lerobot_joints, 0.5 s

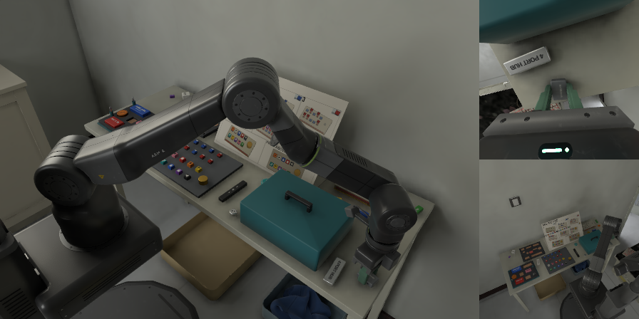R joints 50 70 50 0 60 -131, 446 -559 17, -1 0 -100, 99 -15 -1, 29. Torso joints 450. Base. Camera -116 -669 759, 57 54 -62, 68 -73 -1
{"j1.pos": 49.7, "j2.pos": 70.0, "j3.pos": 49.7, "j4.pos": -0.3, "j5.pos": 60.4, "j6.pos": -131.1, "grip.pos": 26, "t1.pos": 449.8, "forward.pos": 0.0, "left.pos": 0.0, "turn_left.pos": 0.0}

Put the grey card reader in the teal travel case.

{"j1.pos": 47.7, "j2.pos": 60.8, "j3.pos": 57.7, "j4.pos": -0.3, "j5.pos": 61.7, "j6.pos": -129.5, "grip.pos": 17, "t1.pos": 449.8, "forward.pos": 0.0, "left.pos": 0.0, "turn_left.pos": 0.0}
